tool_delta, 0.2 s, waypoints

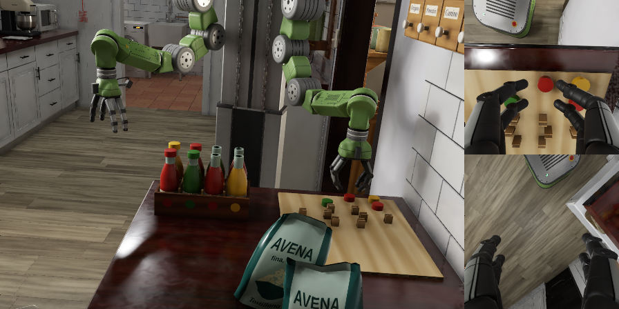R -384 440 1498, 0 100 0, 69 0 -73, 126, tips 18 -74 147, 18 74 147, -18 74 147, -18 -74 147. L 387 544 1320, -1 100 0, 100 1 -4, 44, tips 19 30 147, 18 -30 146, -18 -30 146, -18 30 147. Base. Camera 604, 2 33 94, 100 -6 0

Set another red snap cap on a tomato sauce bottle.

R500500500500500500500i500500500m500500500r500500500 L501508505499500500501t500500500i500500500m500499501r500500500 B500500500
